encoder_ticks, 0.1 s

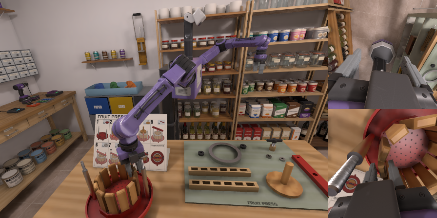R joints 148 60 -97 76 66 -68 -65, -19 -764 147, 0 0 -100, -65 -76 0, 29. L joints 130 38 60 84 -24 -110 87, 544 215 368, 0 0 -100, 22 -98 0, 94. Torso joints 836. Base. Camera 291 -1161 625, -34 85 -40, 94 34 -7
3729,2726,940,2914,2799,1276,1304,29,3531,2477,2729,3009,1779,796,3033,94,836,0,0,2048

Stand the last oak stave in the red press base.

3729,2723,939,2917,2799,1276,1303,29,3531,2478,2729,3009,1779,796,3032,94,836,0,0,2048
